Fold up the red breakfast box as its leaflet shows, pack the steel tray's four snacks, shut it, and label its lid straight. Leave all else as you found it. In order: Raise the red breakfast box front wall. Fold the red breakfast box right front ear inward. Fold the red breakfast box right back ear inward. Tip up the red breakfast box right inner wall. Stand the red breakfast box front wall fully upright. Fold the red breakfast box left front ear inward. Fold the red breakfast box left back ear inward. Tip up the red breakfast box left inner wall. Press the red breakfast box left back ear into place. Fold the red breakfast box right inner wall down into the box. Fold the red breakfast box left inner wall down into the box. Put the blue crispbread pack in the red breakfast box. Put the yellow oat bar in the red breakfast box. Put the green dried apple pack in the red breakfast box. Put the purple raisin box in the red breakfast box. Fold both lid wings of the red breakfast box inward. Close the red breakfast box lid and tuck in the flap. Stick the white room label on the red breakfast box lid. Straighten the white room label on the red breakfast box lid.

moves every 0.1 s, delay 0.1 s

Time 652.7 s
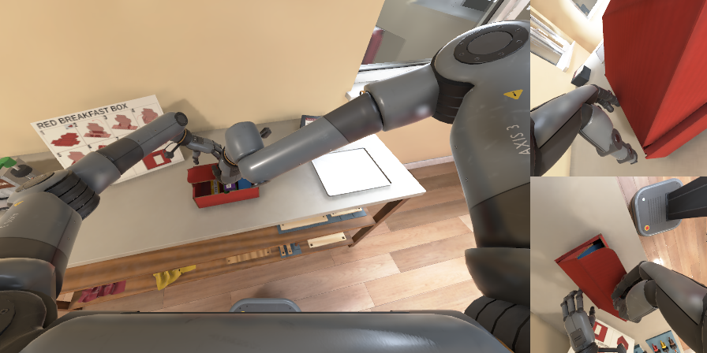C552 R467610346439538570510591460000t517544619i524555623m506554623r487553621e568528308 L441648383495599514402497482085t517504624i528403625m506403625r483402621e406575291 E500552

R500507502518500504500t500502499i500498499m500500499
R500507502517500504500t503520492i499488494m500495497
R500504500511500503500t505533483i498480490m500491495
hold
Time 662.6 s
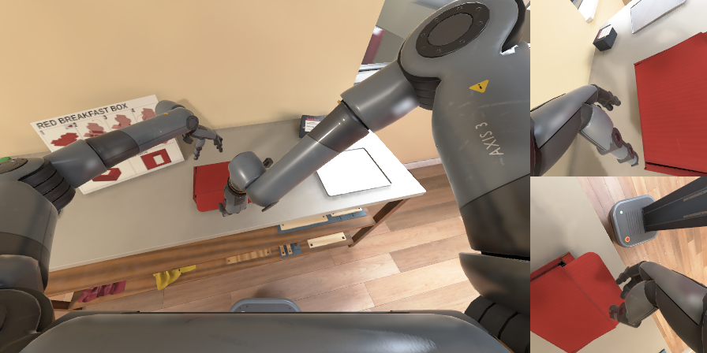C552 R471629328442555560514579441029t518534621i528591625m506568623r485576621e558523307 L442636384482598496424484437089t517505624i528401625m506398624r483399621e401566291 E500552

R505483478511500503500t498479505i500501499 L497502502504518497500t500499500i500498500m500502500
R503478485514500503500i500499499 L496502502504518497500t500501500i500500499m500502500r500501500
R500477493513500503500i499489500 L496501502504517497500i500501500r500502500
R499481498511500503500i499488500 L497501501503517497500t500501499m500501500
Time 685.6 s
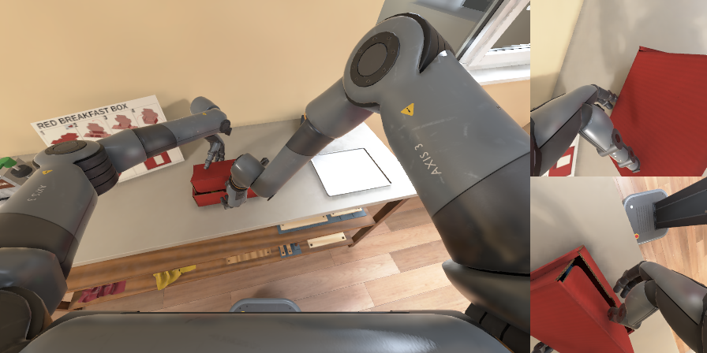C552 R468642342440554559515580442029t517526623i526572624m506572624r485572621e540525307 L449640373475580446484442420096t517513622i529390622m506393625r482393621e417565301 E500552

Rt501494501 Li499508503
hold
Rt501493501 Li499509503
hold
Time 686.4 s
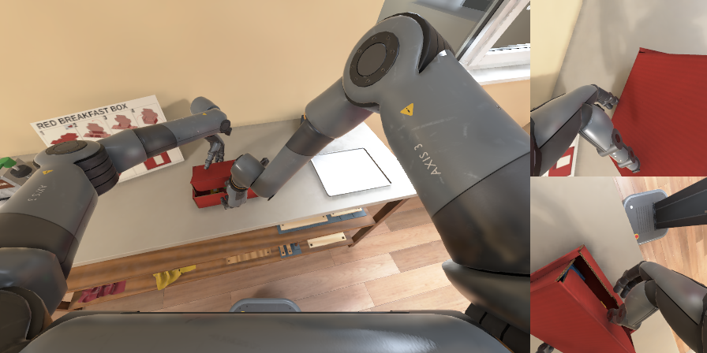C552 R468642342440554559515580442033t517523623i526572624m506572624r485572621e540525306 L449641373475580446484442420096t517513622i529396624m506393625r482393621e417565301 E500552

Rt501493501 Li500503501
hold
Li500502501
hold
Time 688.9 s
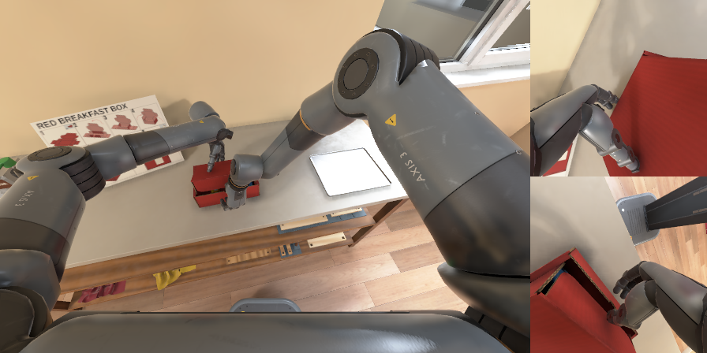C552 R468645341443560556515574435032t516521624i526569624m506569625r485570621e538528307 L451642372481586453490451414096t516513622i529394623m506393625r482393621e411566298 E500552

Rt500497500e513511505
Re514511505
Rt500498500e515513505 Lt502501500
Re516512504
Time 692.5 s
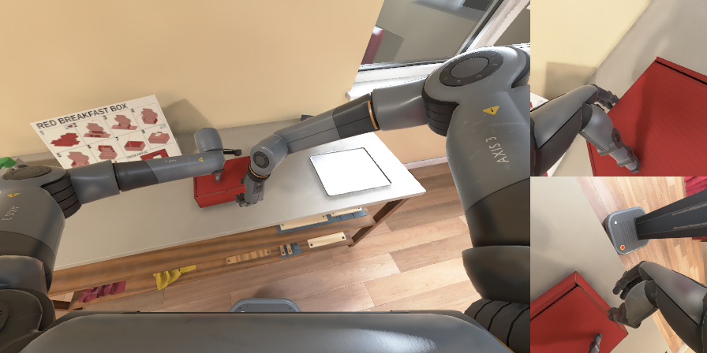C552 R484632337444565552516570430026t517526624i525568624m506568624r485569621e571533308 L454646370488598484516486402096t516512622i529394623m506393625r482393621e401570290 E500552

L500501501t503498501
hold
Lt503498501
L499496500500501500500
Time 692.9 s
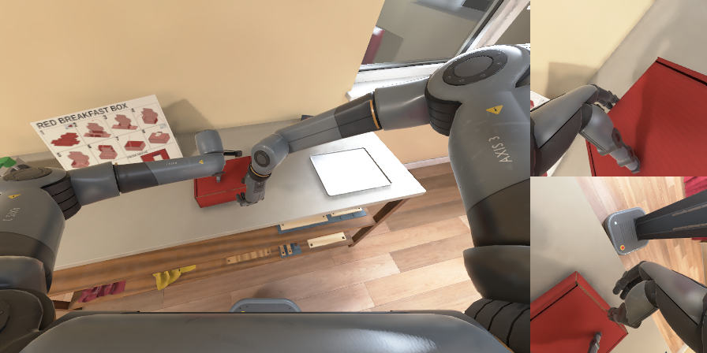C552 R484632337444565552516570430026t517526623i525568624m506568624r485569621e572533308 L454646370488598485517487402096t516513622i529394623m506393625r482393621e402571290 E500552

L497488501499504500500t503497501i500501501m500501500r500502500
L495480503499507499500t501498501
L494477504500510498500t498500500i500501500r500501500
L493480505502511497500t498498500i500501500r500503500
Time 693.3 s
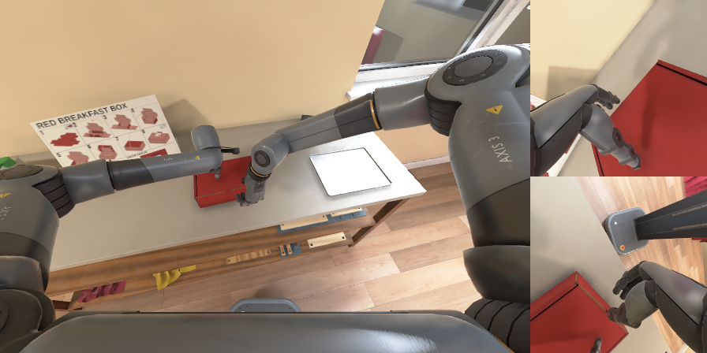C552 R484632337444565552516570430026t517526623i525568624m506568624r485569621e572533308 L453642370488598485511486402096t519510623i529395624m506394625r482395621e400568289 E500552

L492486505504510497500t498499500r500500499
L491490505505510496500t499497501i500502500m500505500r500504500
L492491505506511496500t499497501r500504500
L492491505506511496500t500495501i500501499m500505500r501506500
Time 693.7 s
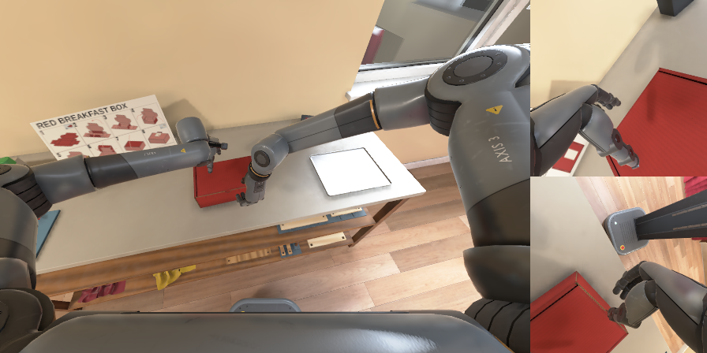C552 R484632337444565552516570430026t517526623i525568624m506568624r485569621e572533308 L450636372490599490497490401095t517509623i528400625m506394625r482396621e394564285 E500552

L491492504505510496500i500499498m500505500
L492492504505510496500t500496500i500498498m500505500r500505500
L492491505506510496500t500497499i500499498m500505500
L492491505506510496500t500497499i500502499m500505500r500505500
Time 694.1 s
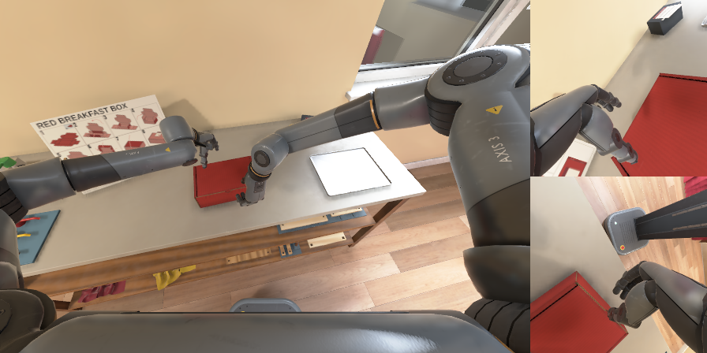C552 R484632337444565552516570430026t517526623i525568624m506568624r485569621e572533308 L446632375496600501478500402084t517504624i528404626m506402625r483403621e390562280 E500552

L492492505506510496500t500496500i500505500m500505500
L492492505505510496500t500495500i499505500m500505500r500505500
L492492505505510496500t500497500i500501500m500501500
L494494504504507497500t500487501i500506501m500503500r500502500
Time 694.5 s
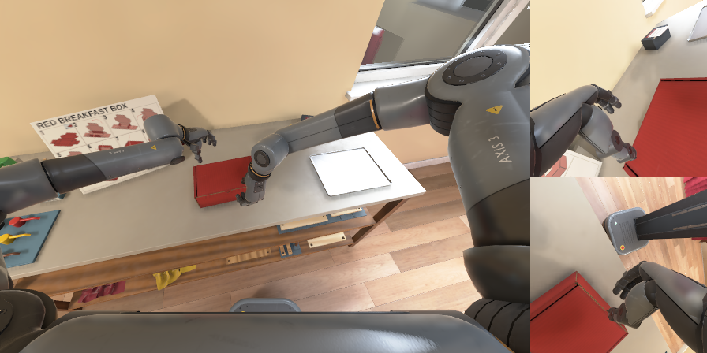C552 R484632337444565552516570430026t517526623i525568624m506568624r485569621e572533308 L443628378503600509464510407075t517499624i528407625m506408625r483408621e387559277 E500552

L497497501502503499500t500499500i500502500m500501500
L500499500t500491500i500506500m500503500
Lt500505499i500499499m500501500e501497502
Li500499500
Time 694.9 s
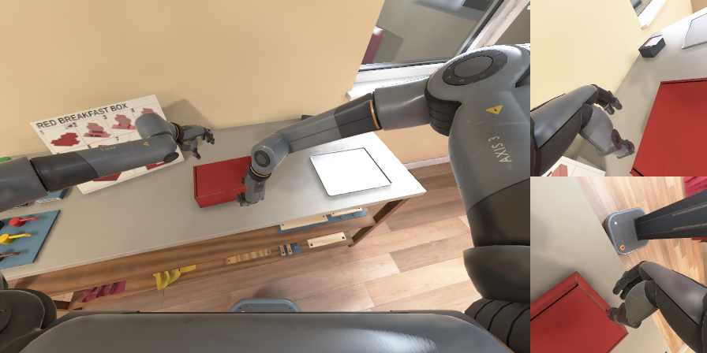C552 R484632337444565552516570430026t517526623i525568624m506568624r485569621e572533308 L442626379506599513458514410066t517493624i527411625m506410625r484410621e386557276 E500552

hold
hold
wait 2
L501499499
hold
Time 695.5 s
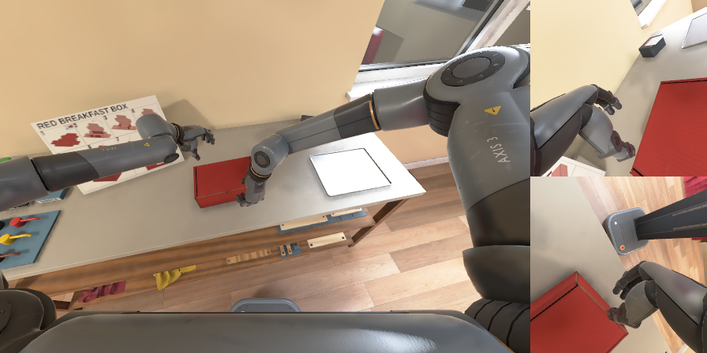C552 R484632337444565552516570430026t517526623i525568624m506568624r485569621e572533308 L442627379506599513458514410069t517496623i527410625m506410625r484410621e386557276 E500552

hold
hold
B505500500
B517500500
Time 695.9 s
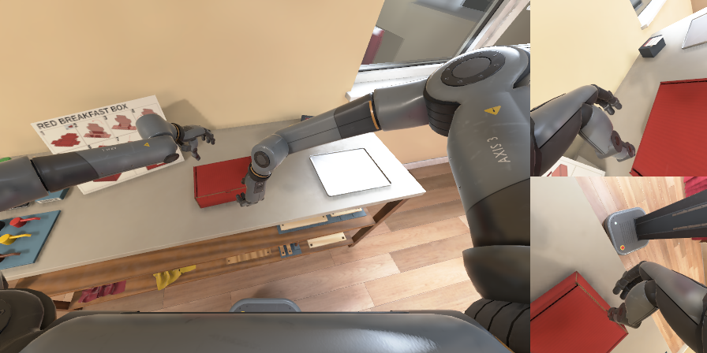C552 R484632337444565552516570430026t517526623i525568624m506568624r485569621e572533308 L442627379506599513458514410069t517496623i527410625m506410625r484410621e386557276 E500552

B530500500
B536500499
B531500499
B517500500
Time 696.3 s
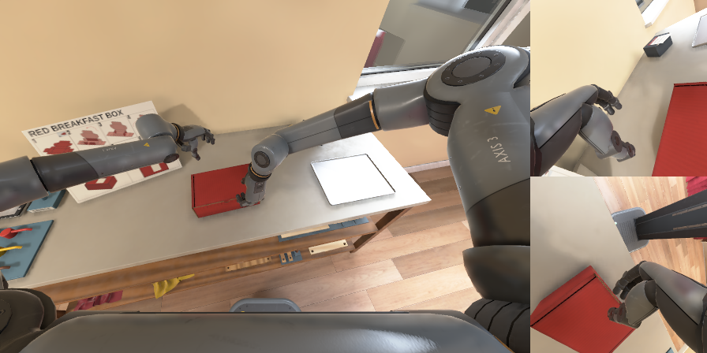C553 R484632337444565552516570430026t517526623i525568624m506568624r485569621e572533306 L442627378506599513458514410069t517496623i527410625m506410625r484410621e386557273 E500552

hold
hold
hold
hold
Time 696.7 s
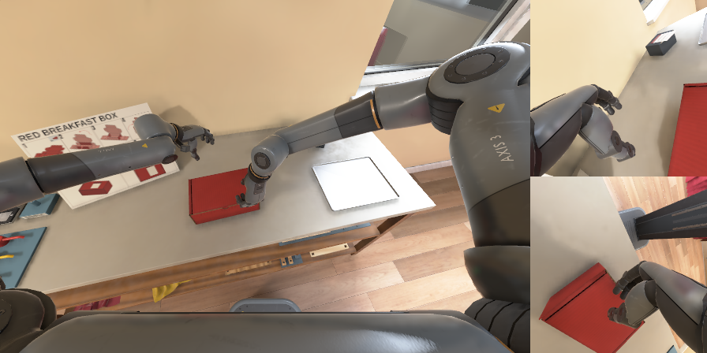C553 R484632335444565551516569430026t517526623i525568624m506568624r485569621e572532305 L442627376506599513458514410069t517496623i527410625m506410625r484410621e385556272 E500552

hold
hold
hold
hold
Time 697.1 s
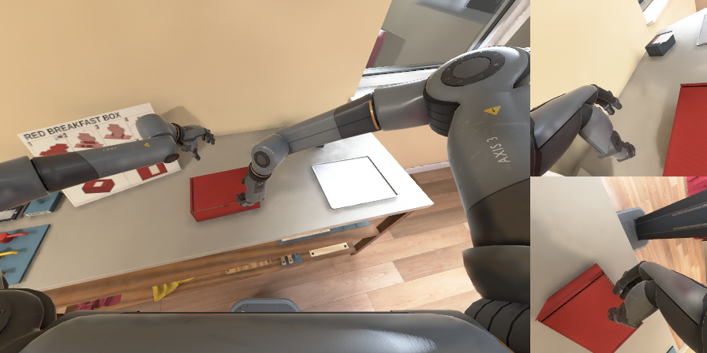C553 R484633337444565551516569430026t517526623i525568624m506568624r485569621e572533307 L442627378506599513458514410070t517496623i527410625m506410625r484410621e386557275 E500552

hold
R508499503502501500500
R516503515504503500500
R527507527505505499500
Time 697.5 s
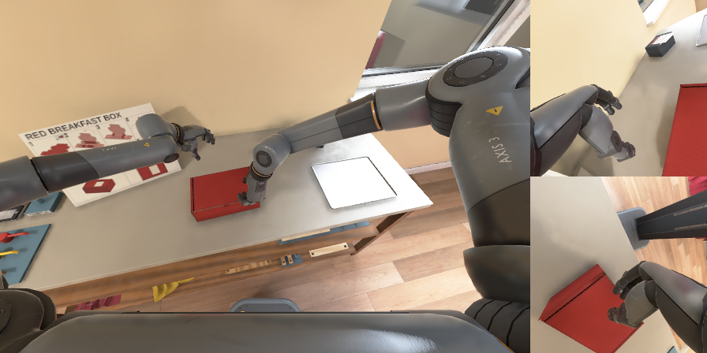C552 R486632340445564553515571431026t517526623i525568624m506568624r485569621e573533309 L442626379506599513458514410070t517497623i527410625m506410625r484410621e386557277 E500552

R534508533507507499500
R538507534509508499500
R539506534509508499500
R538506535509507499500
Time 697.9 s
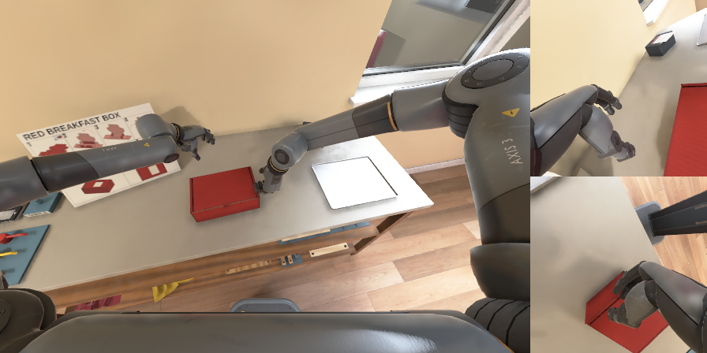C552 R501635354452558566509578438026t517526623i525568624m506568624r485569621e578533306 L442627378506599513458514410070t517497623i527410625m506410625r484410621e386557276 E500552

R538508536509507499500
R538508536508507499500 L500501501
R539508536508508499500
R539507536509508499500
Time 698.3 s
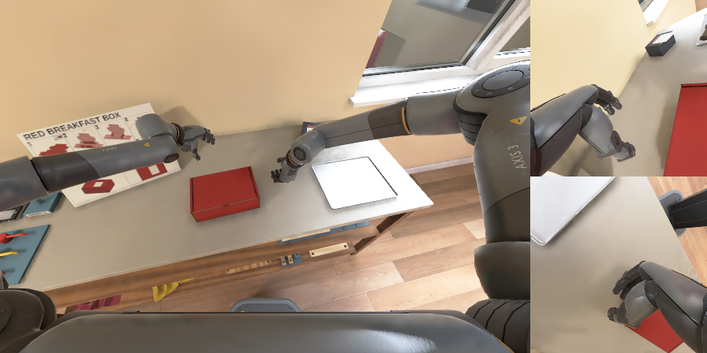C552 R518638369460550577504585447026t517526623i525568624m506568624r485569621e584536305 L442627378506599513458514410070t517497623i527410625m506410625r484410621e386557276 E500552

R538507535509508499500
R539508535509508499500
R539508536509507499500
R538508536509507499500
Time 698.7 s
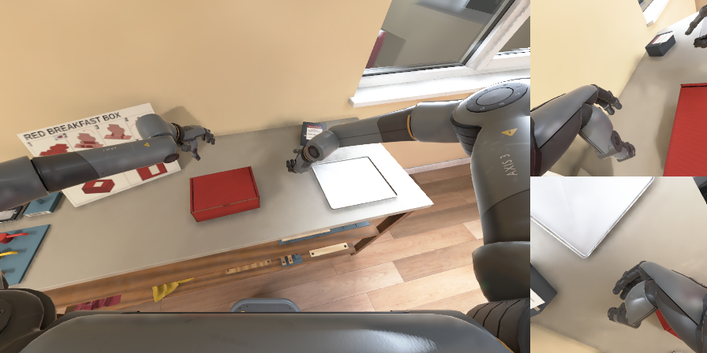C552 R535641386470539587500591459026t517526623i525568624m506568624r485569621e587541304 L442627379506599513458514410070t517497623i527410625m506410625r484410621e386557276 E500552

R538507536509508500500
R537507535509508500500
R534507533508507499500
R526506525506505499500
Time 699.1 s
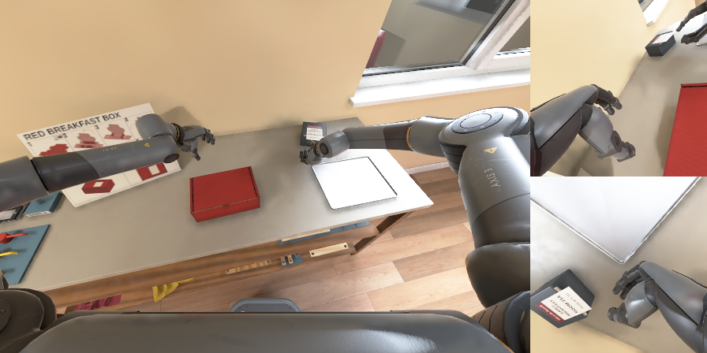C552 R551644402480528594496596471026t517526623i525568624m506568624r485569621e589551303 L442627379506599513458514410070t517497623i527410625m506410625r484410621e386557276 E500552

R518504517504504499500
R509501508
hold
hold
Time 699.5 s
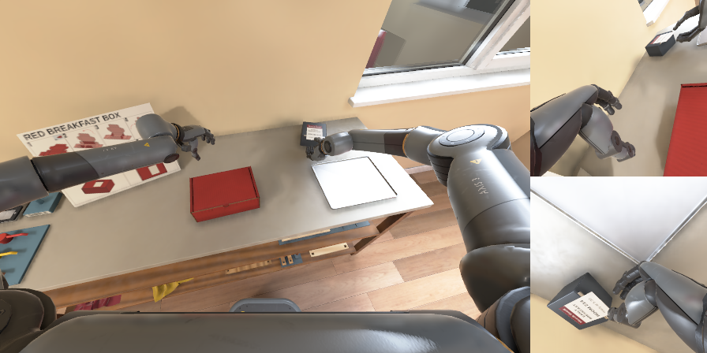C552 R558645408485523596496597476026t517526623i525568624m506568624r485569621e588558303 L442627378506599513458514410070t517497623i527410625m506410625r484410621e386557276 E500552

R499500500
R499500501t500501500i500499500m500499500r500498500 Lt500497501i500502500m500502500r500503500
R501501506t500503499 Lt500495501i500501500m500501500
R502502511t500502500r500498500 Lt500490500i500503500m500502500r500505500
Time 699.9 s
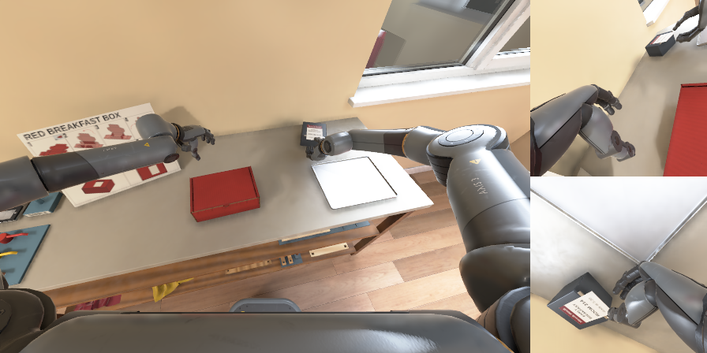C552 R558645408485523596496597476025t517526623i525567624m506568624r486568621e588558303 L442627379506599513458514410068t517495624i527411625m506411625r484411621e386557276 E500552

R502503514501499501500r500497500 Lt500497500i500503500m500504500
R503503515t501505499i500498500m500499500r500496500 Li500502500m500502500r500505500
R503503514t500503500i500496500m500496500 Lt500494500i500506500m500505500
R502502514t500503500r500496500 Lt500497500i500504500m500504500r500504500
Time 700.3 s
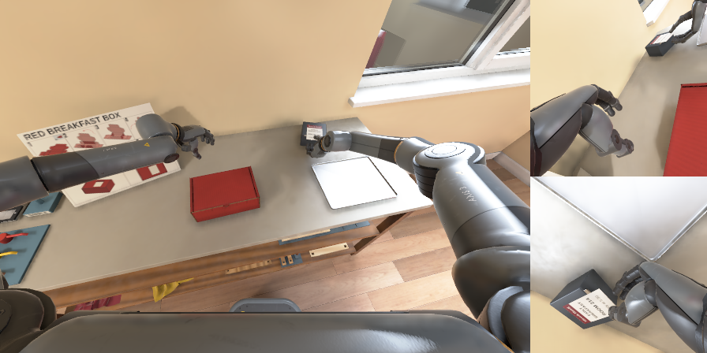C552 R559646415484523596496597476020t517530623i525566624m506567624r486564621e586567302 L442627379506599513458514410060t517490624i527414625m506414625r484416621e386557276 E500552

R502502510i500496500m500496500 Lt500497500i500504500m500505500r500504500
R501501506t500502500i500497500m500496500 Lt500501500i500501500m500501500
R501500503t500502500i500499500m500499500 Lt500495500i500503500m500501500
Rt500500501i500499500m500499500 Lt500499500i500502500m500502500
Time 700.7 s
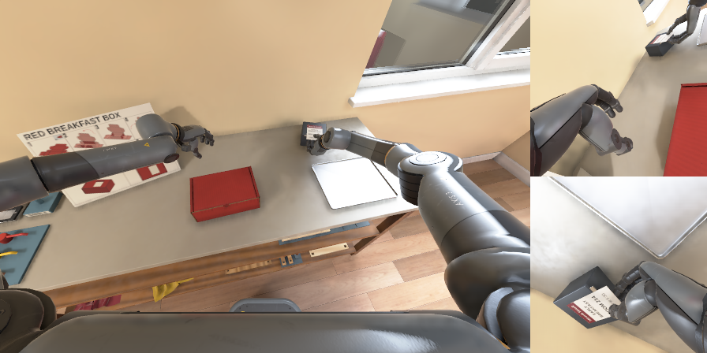C552 R559647418484522596496597477013t517532623i525561624m506561624r486561621e581572302 L442627379506599513458514410052t517487624i527418625m506418625r484420621e386557276 E500552

Rt500502500i500499500 Lt500497500i500502500
Rt500507498i500496499m500498499r500497500 Lt500493499i500505499m500504499r500503500
Rt500504500i500497500m500496500 Lt500498500i500504500m500504500
Rt500504499i500499500m500499500 Lt500496500i500503500m500502500
Rt500498501m500500501 Lt500502500m500501500
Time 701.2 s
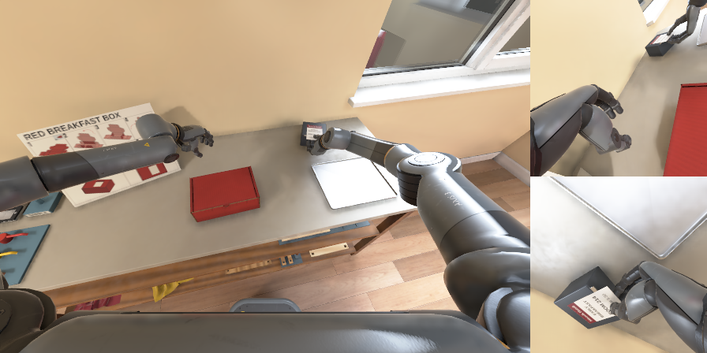C552 R560647418484522596496597477006t517537623i525558624m506560624r486559621e581573302 L442627379506599513458514410041t517481623i526423624m506422624r485423621e386557276 E500552

Rt500501500i500499500m500500501 Lm500501500
Rt501506498i500496499m500498499
Rt499500500i500501500m500499500
Rt500505498i500498499m500498499
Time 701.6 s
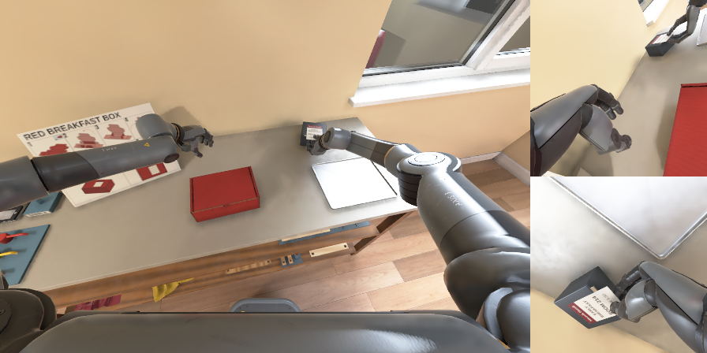C552 R560647418484522596496597477004t517538623i524557624m506559625r486558621e581573302 L442627379506599513458514410042t517482623i526424625m506424624r485423621e386557276 E500552

Rt499497502i500501501m500499501r500497500 Lt500498500i500503500m500503500r500503500
Rt500501501i500498501m500496500r500495500 Lt500497500i500502500m500501500
Ri500498501m500496500r500495500 Lt500492499i500504499m500502499
Rt500504500i500495500m500495500r500496500 Lt500499500i500501500m500501500
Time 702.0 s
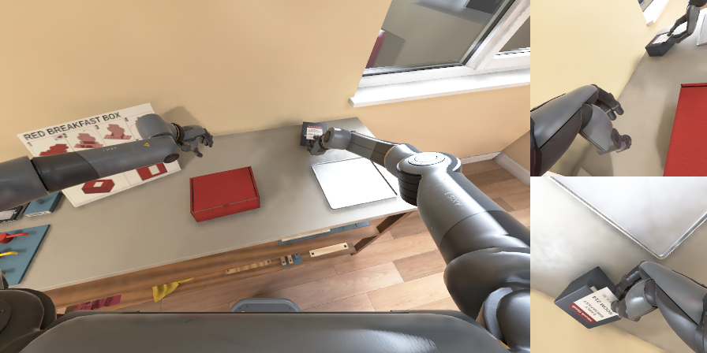C552 R560647418484522596496597477002t517538623i524557625m506557625r487556621e581573302 L442627379506599513458514410039t517481623i526426625m506426624r485425621e386557276 E500552

Rt500501500i500497500m500499500r500496500 Lt500495500i500504500m500502500r500503500
Rt501506498i500497499m500499499 Lt500500501i500501501r500502500
Rt502511496i500496498m500498498 Lt500499500i500501500m500501500r500503500
Rt502515494i499493496m500496497 Lt500493499i500504499m500503500r500501500
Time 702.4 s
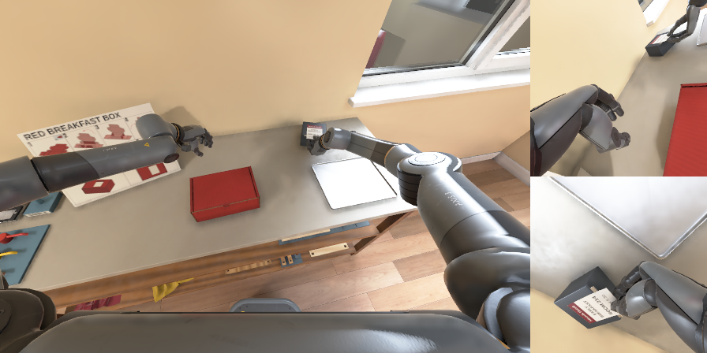C552 R560647418484522596496597477000t517539624i524554625m506555625r487551621e581573302 L442627379506599513458514410033t517477623i526428625m506427624r485427621e386557276 E500552

R500499500t502513495 Lt500497500i500504500m500504500r500504500
R500494499t502513495i499492497m500495498r500497499 Lt500501500i500501500m500501500
R499488497 Lt500498500i500501500m500501500r500505500
R499482494 Lt500499500i500502500m500502500r500502500
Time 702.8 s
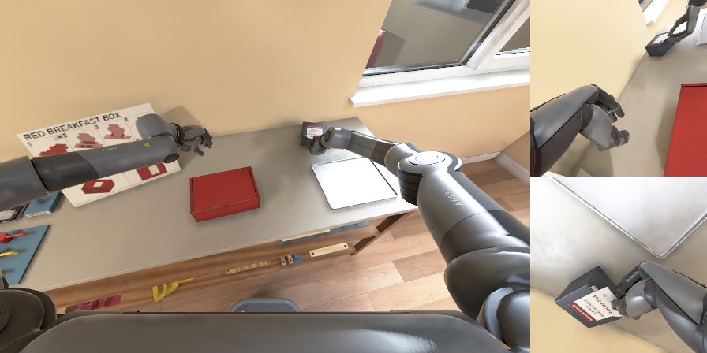C552 R560646419484522596496597477000t517542623i524554624m506555624r487550621e581572302 L442627378506599513458514410026t517474623i525432625m506430624r485431621e386557276 E500552

R499477493 Lt500497500i500504500m500504500r500502500
R499474493 Lm500504500r500501500
R499474492 Lt500496500m500501500
R499478493 Lt500499500m500501500
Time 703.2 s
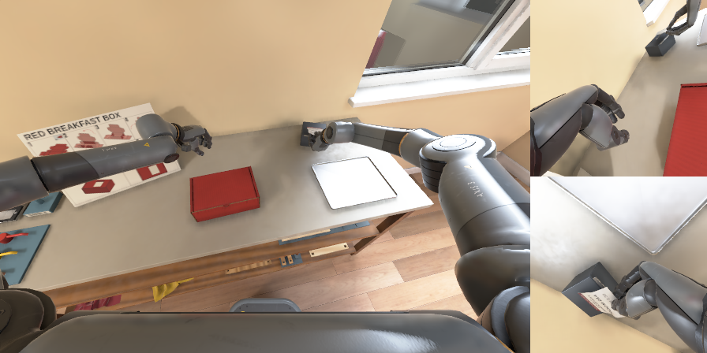C552 R559637416484522596496597477000t517541623i524553624m506554624r487547620e587561303 L442627379506599513458514410022t517472623i525435625m506433624r486434621e386557276 E500552

R499482494 Lt500497500i500502500m500501500
R499490497 Lt500501500i500500501
Li500499500
R500500500 Li500499500
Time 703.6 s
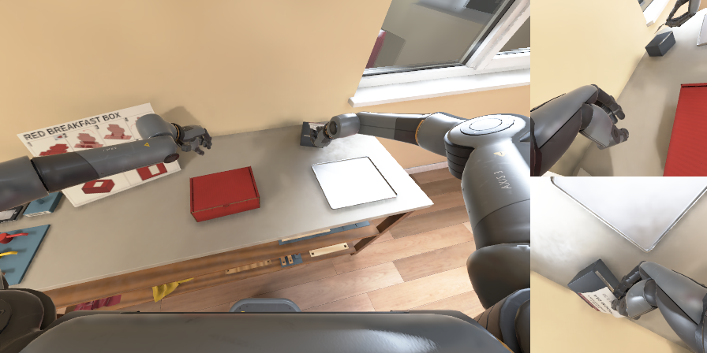C552 R559630414484522596496597477000t517541623i524553624m506554624r487547620e591552302 L442627379506599513458514410018t517470623i525436625m506434624r486434621e386557276 E500552

hold
hold
hold
R492500493500499500500t501510497i500495498r500501500
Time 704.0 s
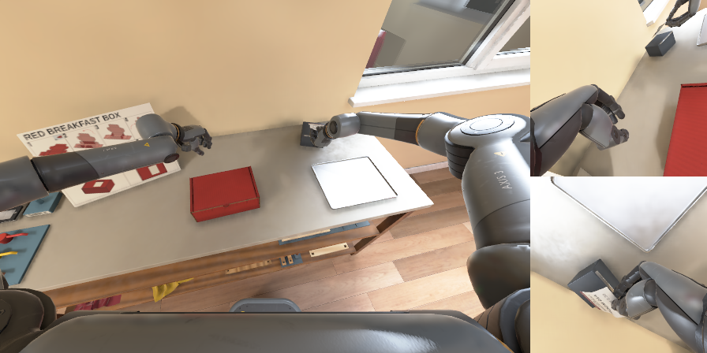C552 R559630414484522596496597477000t517541623i524553624m506554624r487547620e591552302 L442627378506599513458514410020t517471623i525435625m506435624r486434621e386557276 E500552

R482500486500497500500t501508497m500496498
R471499477500496500500t501507498i500496499m500497499e494473504 Le500501500
R463499469500495500500t501506498i500497499
R459499465500495500500e480463507
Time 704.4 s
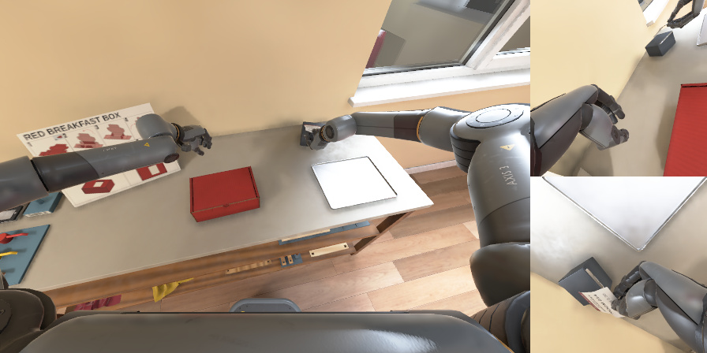C552 R552630408480522595497597477000t517541623i524554624m506554624r487548620e590546303 L442627379506599513458514410020t517471623i525435625m506435624r486434621e386557276 E500552

R459500465499495500500t501505498e480470505
R459500465499495500500e490484502
R459500464499494500500m500498499e500495499
R459499466500495500500t500505499
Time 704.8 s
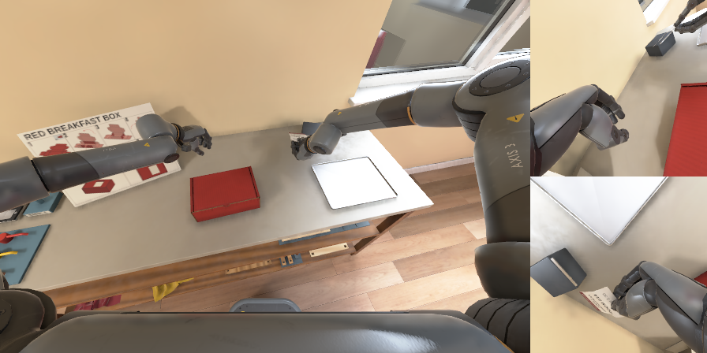C552 R534630392472523593499597476000t517540623i524554624m506554624r487548620e583534305 L442627379506599513458514410020t517471623i525435625m506435624r486434621e386557276 E500552

R459499465500495500500
R458499465500494500500
R458500465500494500500e491503504
R458500466500494500500e488502505
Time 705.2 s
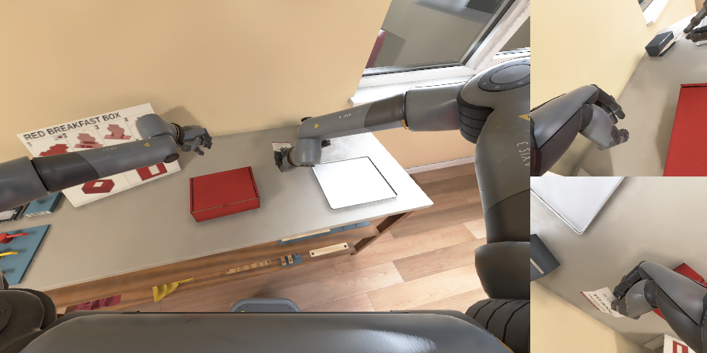C552 R516629377465522591501597476000t517540623i524554624m506554624r487548620e583535305 L442627379506599513458514410020t517471623i525435625m506435624r486434621e386557276 E500552

R458499466500495500500i500498499e486505506
R459500465500495500500e485506506
R458500465500494500500e480507507
R459499466500494500500e479504506
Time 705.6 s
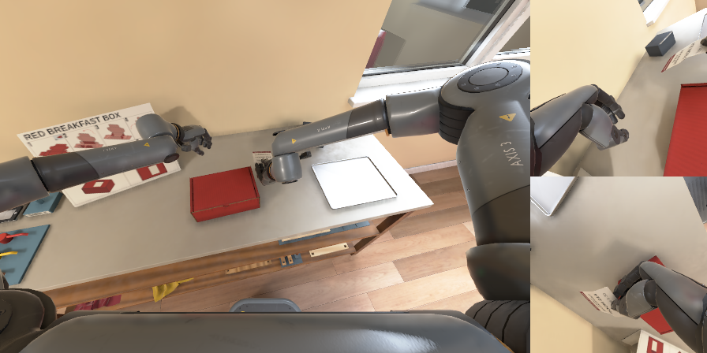C552 R498629362457522588503597477000t517541623i524554624m506554624r487548620e577537307 L442627379506599513458514410020t517471623i525435625m506435624r486434621e386557276 E500552

R458499465500494500500e477506506
R459500466500494500500e473508506
R461500467500495500500e473508505
R469505473500496500500e477509503
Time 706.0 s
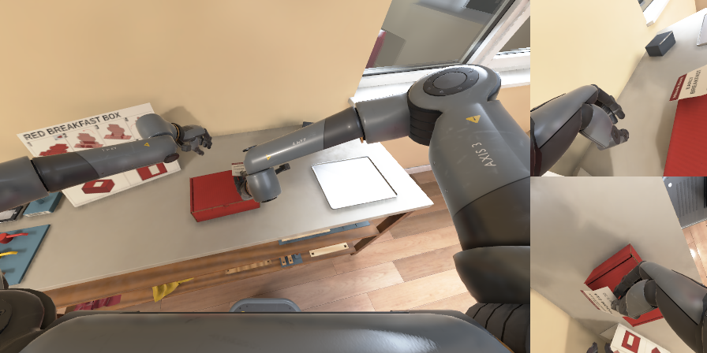C552 R480629347450522584505597477000t517541623i524554624m506554624r487548620e567539310 L442627379506599513458514410020t517471623i525435625m506435624r486434621e386557276 E500552

R478509481500497500500
R488513491500498500500
R496515497
R500516499
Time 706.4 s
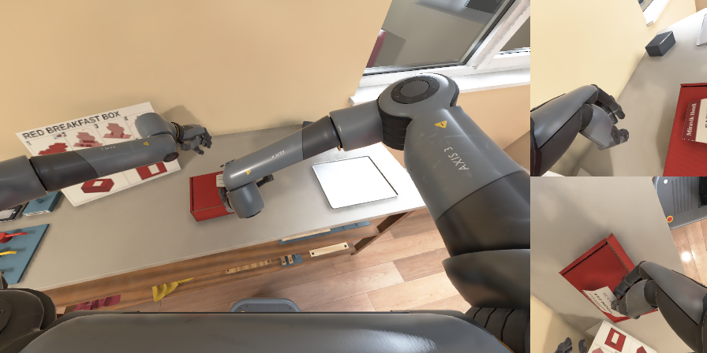C552 R469632338446522581506597477000t517541623i524554624m506554624r487548620e558543311 L442626379506599513458514410020t517471623i525435625m506435624r486434621e386557276 E500552

R501513499
R501508499
hold
hold
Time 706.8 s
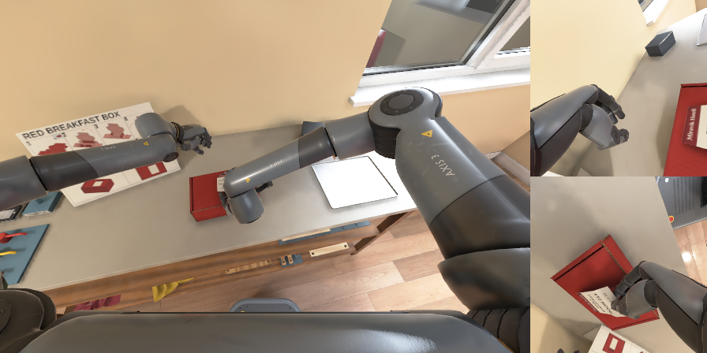C552 R469637338446522581506597477000t517541623i524554624m506554624r487548620e557547311 L442626379506599513458514410020t517471623i525435625m506435624r486434621e386557276 E500552

hold
R501500502497500499500 L506502496500506502500t500501500i500499500
R501501504494499498500 L513504492501512503500t500502500i500498500m500499500r500499500
R500502504492499498500e496490501 L516504490502514504500
